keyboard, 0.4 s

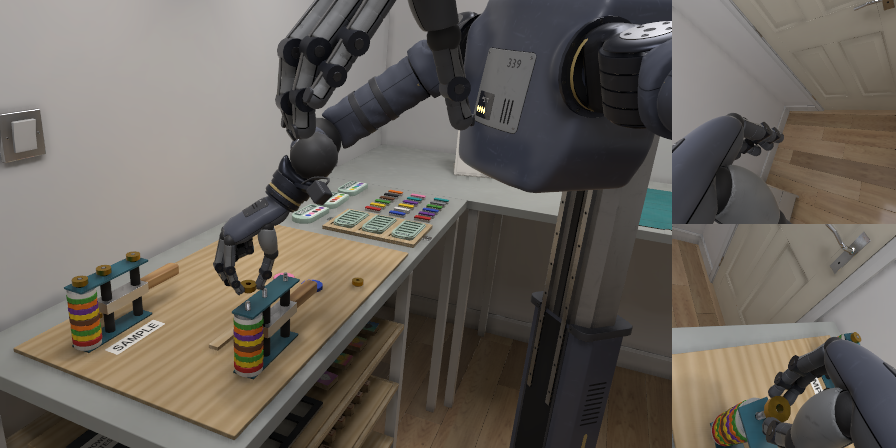R -121 400 803, 0 100 0, -95 0 -30, 18, tips 16 29 124, 24 61 126, 7 63 126, -10 43 56, -22 42 51. L 33 61 379, 0 100 0, 96 0 29, 96, tips 15 12 123, 21 -106 124, 4 -106 125, -13 -107 122, -28 -104 102. Camera 1423, 1 35 94, 100 -4 0

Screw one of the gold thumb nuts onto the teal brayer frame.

R> r2 x15 middle 0 -1 0
